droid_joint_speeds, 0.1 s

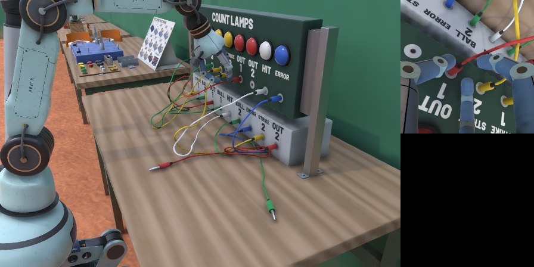R joints 9 -1 82 7 58 -106, 570 -58 199, 46 0 -89, -9 99 -5, 32, tips 0 -25 147, 20 12 146, -20 11 146. Torso joints 18. Base. Camera 113 -923 473, 35 83 -43, 91 -41 -3

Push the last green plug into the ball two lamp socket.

[0.17, -0.33, 0.15, -0.07, 0.16, 0.23, 0.78, 0.000, 0.012, 0.004, 0.000, 0.000, 0.000, 0.000, 0.000, 0.000, 0.000, 0.000, 0.000, 0.00]
